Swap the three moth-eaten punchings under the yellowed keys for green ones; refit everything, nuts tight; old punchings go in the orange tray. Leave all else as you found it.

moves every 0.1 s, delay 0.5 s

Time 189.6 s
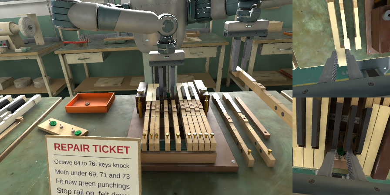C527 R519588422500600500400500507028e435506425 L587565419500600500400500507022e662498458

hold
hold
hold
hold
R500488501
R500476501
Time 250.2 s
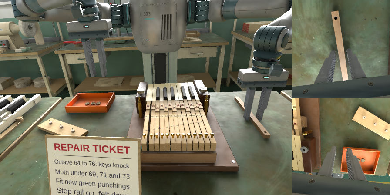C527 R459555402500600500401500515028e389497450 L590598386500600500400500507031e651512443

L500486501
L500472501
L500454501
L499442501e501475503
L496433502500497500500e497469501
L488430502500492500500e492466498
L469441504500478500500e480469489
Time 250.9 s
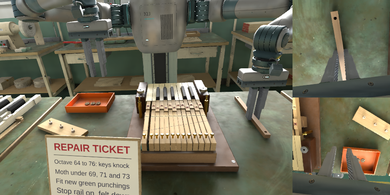C527 R459555402500600500401500515028e389497450 L590596386500600500400500507014e651511444

L449458506501464500500e467474479
L431476508501452500500e454479470
L420488509501444500500e445483466
L415495510500440500500e440485466
L413498510500438501500e435487467
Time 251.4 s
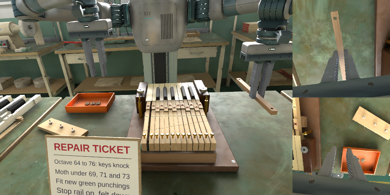C527 R459555402500600500401500515028e389497450 L587572386500600499400500500014e650500444

L413498510500438501500e432487470
L415499509500439501500e431488474
L423501509499445501500
L434504508499453500500
L454509506499466501500
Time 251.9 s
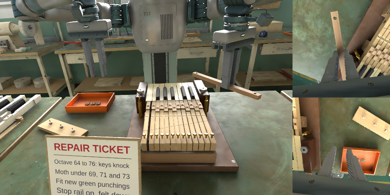C527 R459555402500600500401500515028e389497450 L558567388501600500424501435014e631492432

L472513504500478501500
L487512503
hold
hold
hold
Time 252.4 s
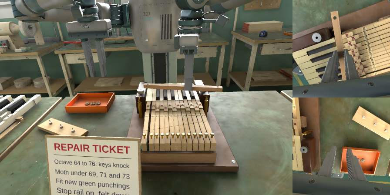C527 R458555402500600500401500515028e389497450 L530568390501600500483500401014e607488423

hold
hold
hold
hold
hold
L502499501
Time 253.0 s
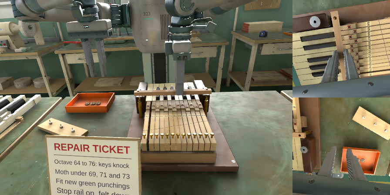C527 R459555402500600500401500515028e389497450 L526571390500600500493500400014e605489422

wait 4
L500500501
L501502500
L501503500
L501503501
L501502501
L501502501
L501504501
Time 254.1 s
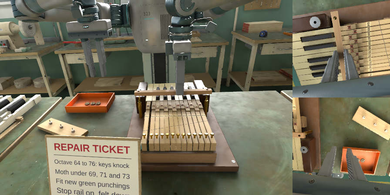C527 R459555402500600500401500515028e389497450 L526571390500600500493500400014e605490422

L500507501
L500513501
L500516501
L501513501
L501508501
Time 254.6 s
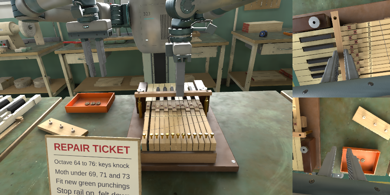C527 R459555402500600500401500515028e389497450 L527572390500600500493500400014e605490422

hold
hold
hold
R506501502500500500508 L500499501500500500521
R512503502 L500498501
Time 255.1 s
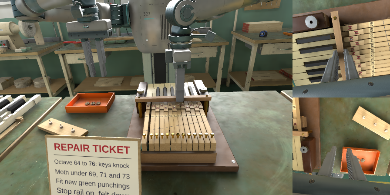C527 R459555402500600500401500515028e389497450 L526577390500600500493500400014e605493421

R520506503 L500492501
R526509504e516500486 L501485501500499500500
R532511505 L504476502499493500500
R536512506 L508471504499484500500
R539513506 L514476508500468500500e512480508
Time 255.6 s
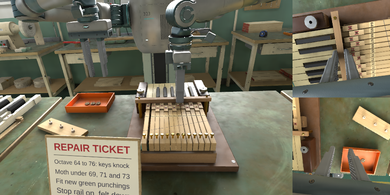C527 R460556402500600500401500515036e389497450 L526578390500600500493500400035e604493421

R540514506 L520485511500454500500
R541515505 L524493512500442500500
R541515505 L527497513500435500500
R538514505 L528498513500432501500e522487511
R535513506 L529499514500431501500e523486512
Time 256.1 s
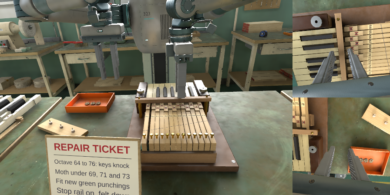C527 R471560404500600500401500515036e396497444 L528570391500600500506500400035e606489422

R530513505 L528499515500431501500e522485513
R526514505 L528499515501431500500e521486513
R518515503 L527499514501434500500
R513515502 L525500512501438500500
R507515502 L520506510500449500500
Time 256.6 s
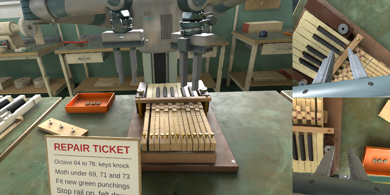C527 R486566406500600500401500515036e407500437 L537569396500600499577500436035e615482427

R503515502 L515513508500461500500
R501514501 L509519506500475500500
R500512501 L505522504
L502517502
hold
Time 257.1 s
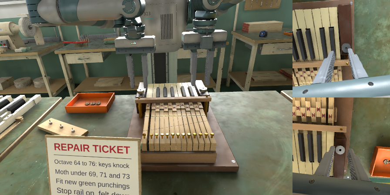C527 R493572407500600500401500515036e412503434 L547569401499600500599501516035e623477433

hold
hold
hold
hold
hold
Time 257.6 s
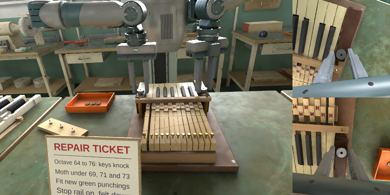C527 R493576407500600500401500515036e412505433 L550576402499600500593501537035e625480432

hold
R499500501 L499499501
hold
hold
R499499501500500500464 L499499501500500500464
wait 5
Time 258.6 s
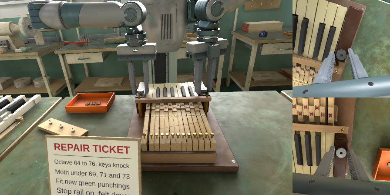C527 R493576407500600500401500515034e412506433 L549576402499600500593501537035e624480432

R500488500500498500500 L500487500500495500500
R500479498500493500500 L499476497500488500500e496485504
R499476491500480500500 L499474491500471500500
R498480485500466501500 L498480485500454499500
R497488478500454501500e508499496 L498490481500441499500
R497494474500447501500e510500495 L498496477500434500500
R497498473500446500500 L498498476500432500500
R497499475499448500500 L498499478499433500500
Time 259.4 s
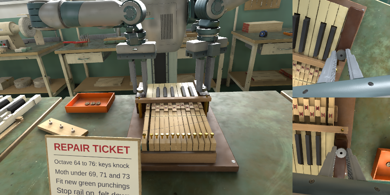C527 R493573406500600500401500512025e412503433 L549573401499600500590501543024e624477433

R498503480499458500500 L498502482499445500500e482493496
R498506486499469500500 L498506488499459500500e485496496
L499506493499476500500
R500504497500491500500 L500504497500488500500
R500501500 L501501499500495500500
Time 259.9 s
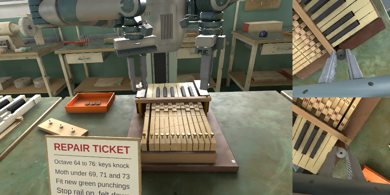C527 R492569397500600501412500453025e415503432 L549569393500600500534500594024e618472433

hold
hold
hold
R500501501 L500501501
R500503501 L500503501
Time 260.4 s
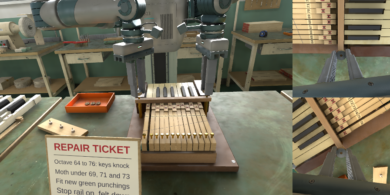C527 R492571393500600500432500426025e416505431 L549571389500600500490500600024e615471432

R500504501 L500504501
R500504501 L500505502
R500504501 L500504502
R500503501500504500500 L500503502500504500500
R500502501499523500500 L500502501500523500500
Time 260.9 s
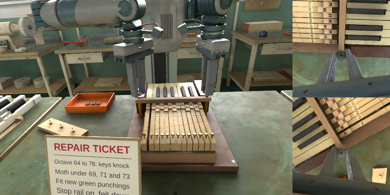C527 R492572393500600500433500426025e416505431 L549572389500600500489500599024e615471432

R500500501499545500500 L499501501500545500500
R499500501499564500500 L499501501500564500500
R499500501500573500500e501496500 L499501501500573500500
R499500501500577500500 L499501501500577500500
R500500501500578500500 L499501501500579500500e506519495
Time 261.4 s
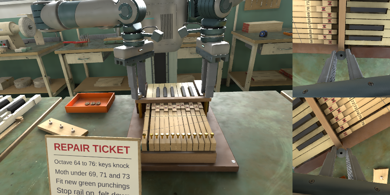C527 R492573393500600500429500430025e416506431 L549573389500600500494500600024e615472431

R500500501500578500500 L499501501500579500500
R500500501500578500500 L499501501500580500500
R500500501500578500500 L499501501500580500500
R499500501500579500500 L499501501500580500500e504517496
R499500501499579500500 L499501501500579500500
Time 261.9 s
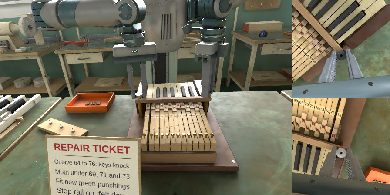C527 R492574393500600500401500512025e416505431 L549573389500600500574500567024e619479430

R499500501499579500500e502493500 L499501501500579500500
R499500501499579500500 L499501501500579500500
R499500501500579500500 L499501501500580500500e502514497
R499500501500578500500 L499501501500580500500
R499500501499578500500 L499501501500580500500
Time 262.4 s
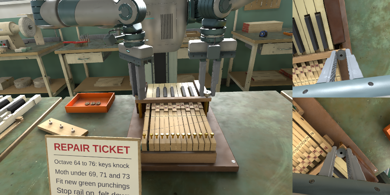C527 R492574393500600500460500592025e416503431 L549573389500600500595500469024e621485429

R499500501499579500500e502493500 L499501501500580500500
R499500501499580500500 L499501501500581500500
R499500501500581500500 L499501501500581500500e502511498
R499500501500580500500 L499501501500581500500
R499500501500580500500 L499501501500580500500
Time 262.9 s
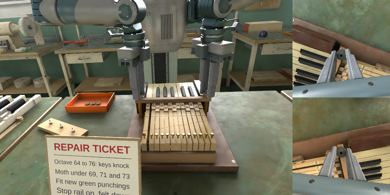C527 R492574393500600500558500581025e417501432 L549574389500600500522500402024e623489428

R499500501500579500500e504491500 L499501501500580500500
R499500501500579500500 L499501501500580500500e501512498
R499500501500579500500 L499501501500580500500
R499500501500579500500 L499501501500580500500e500509498
R499500501500578500500 L499501501500580500500
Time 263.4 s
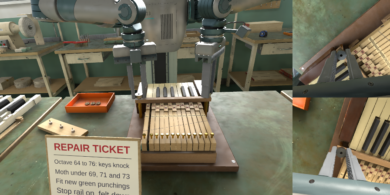C527 R492574393500600500599500490025e417498432 L549574389500600500426500432024e623493428

R499500501500577500500 L499501501500578500500
R499500501500560500500 L499501501500561500500
R499500501500538500500 L499501501500538500500
hold
hold
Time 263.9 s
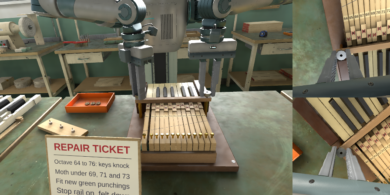C527 R492574393500600500542500409025e418494433 L549574389500600500404500530024e624497427

hold
hold
R499500501499500501510 L499501501500501500511
hold
hold
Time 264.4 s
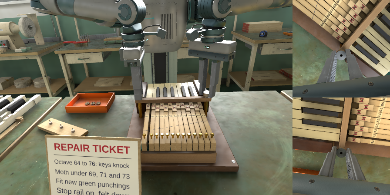C527 R492574393500600500490500400025e418492433 L549574389500600500433500574024e624499427

hold
R501498501500498500500 L500498502500498500500
R501498501500481500500 L500498502500481500500e498496500
R501498501500458500500 L500498501500458500500
R500498501500438500500 L500498501500438500500
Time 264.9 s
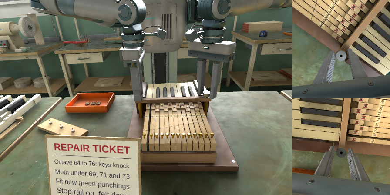C527 R492574393500600500490500401035e418492433 L549574388500600500434500575035e624499427

R499498501500427500500 L500498501500426500500e497493500
R499498501500422500500 L500498501500422500500
R500499502501421500500 L500498501500421500500
R500500501500420500500e500510498 L500499501500420500500e497492500
R500500501500420500500 L500500501500420500500
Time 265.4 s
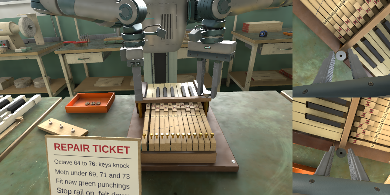C527 R492574393500600500522500402035e418493433 L549574389500600500413500550035e624498427

R500499501500420500500 L500499501499420500500
R500499502500420500500 L499499501499420500500e495491500
R500499501500420500500 L500499502500420500500
R499499501500420500500 L500499501500420500500
R499499501500420500500 L500499501500420500500e496490501
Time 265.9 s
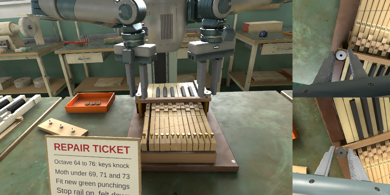C527 R492574393500600500595500469035e417497432 L549574389500600500413500451035e624494428

R500500501500420500500 L500498501500420500500
R500500501500420500500e500507499 L500499501500420500500
R500499501500420500500 L499499501500420500500
R500499501500420500500 L500499501500420500500e494488501
R500499501500420501500 L500499501499420500500
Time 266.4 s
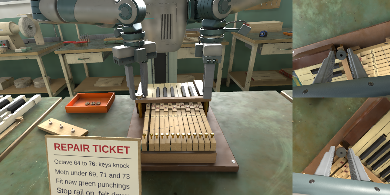C527 R492573393500600500574500567035e417500432 L549574389500600500500500400035e623491428

R500499501500420500500 L500499501499420500500
R500499501500420500500 L500499501500420500500
R499499501500420500500 L500499501500420500500e491486501
R499499501500420501500 L500499501500420500500
R500499501500420501500e503504498 L499499501500420500500
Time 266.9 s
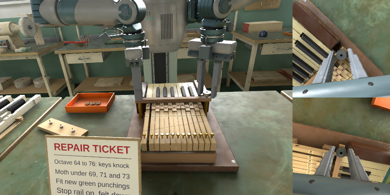C527 R492574393500600500478500598035e416503432 L549574389500600500587500450035e621486429

R500499502500420501500 L500499502500420500500
R500499501500420500500 L500499501500420500500
R500499501500420500500 L500499501500420500500e488483503
R499500501500420500500 L500499501500419500500
R500499501500432500500 L500499501500432500500
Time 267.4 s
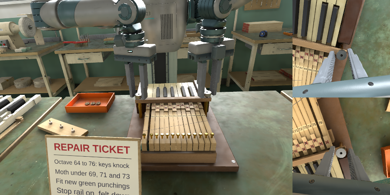C527 R492574393500600500404500529035e416505431 L549574389500600500586500551035e619480430

R500499501500454500500 L500498501500455500500
L500498501500477500500
hold
hold
hold
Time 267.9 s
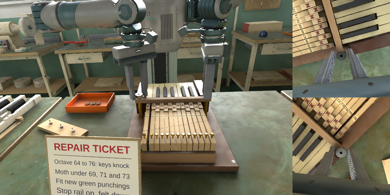C527 R492574393500600500426500433035e416507431 L549574389500600500500500600035e616473431

hold
R500499501500500500465 L500499501500500500465
hold
hold
hold
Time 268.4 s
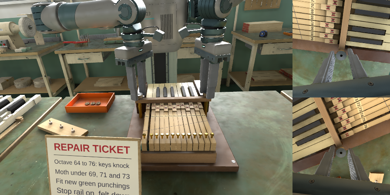C527 R492574393500600500442500419035e416508431 L549574389500600500480500598035e615472432

R500499501500513500500e502498499 L500500501500513500500
R500499501500535500500 L500500501500535500500
R500499501500557500500 L500500501500557500500
R500499501500571500500 L500500501500571500500
R500499501500577500500e501496500 L501500501500577500500
R500499501500579500500 L500500501500579500500
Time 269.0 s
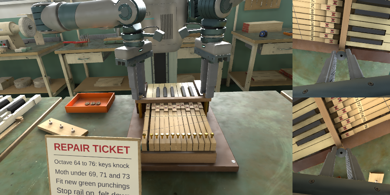C527 R492574393500600500440500420024e416508431 L549574389500600500481500598025e615472431

R500499501500580500500 L500500501500580500500e506519496
R499499501500580500500 L500500501499580500500
R499499501500580500500e502493500 L500500501499580500500
R499499501500580500500 L500500500500580500500
R499499501500580500500 L500500500500580500500
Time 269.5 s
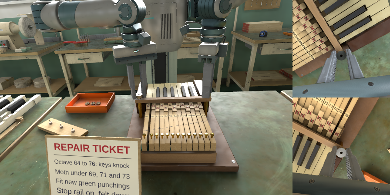C527 R492574393500600500400500492024e416506431 L549574389500600500562500579025e618478430

R499499501500580500500 L500500500500580500500e503516496
R499499501500580500500 L500500500500580500500
R499499501500580500500 L499500500500581500500
R499499501500581500500 L499500501500581500500e503514497
R499499501500581500500 L499500501500581500500
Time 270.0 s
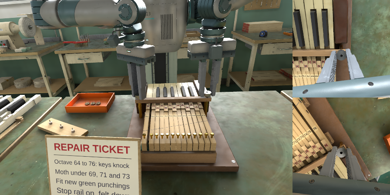C527 R492574393500600500444500583024e416503432 L549574389500600500599500486025e621484429

R499499501500581500500 L499500501500580500500
R499499501500580500500e503492500 L499500501500580500500e501512497
R499499501500580501500 L499500501500580500500
R500499501500580500500 L499500501500580500500
R500499501500580500500 L499500502500581500500
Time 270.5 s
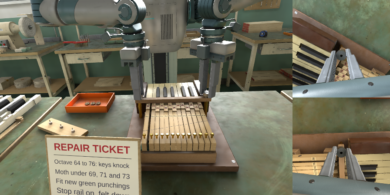C527 R492574393500600500545500590024e416501432 L549574389500600500536500407025e622489428

R500499501500580500500 L499500502500581500500e501511498
R499499502500580500500 L499500502500580500500
R499499502500580500500 L499500502500580500500
R499499501500580500500e504490500 L499500502500580500500e499510498
R500499501500580500500 L499500502500580500500
